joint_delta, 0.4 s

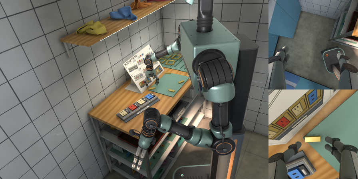R joints -16 56 75 61 -66 150, 316 -594 56, 0 0 -100, -96 -29 0, 64, tips 0 -41 146, 12 40 147, -12 40 146. L joints -12 5 135 5 -105 72, 385 247 217, 29 0 -96, -35 -93 -11, 126, tips 0 75 145, 12 -74 147, -12 -74 147. Torso joints 885. Base. Camera 284 860 1011, 11 -82 -56, -99 -3 -15

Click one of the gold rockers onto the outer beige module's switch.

R512485483488500488501t500500500i500500500m500501500 B500500500
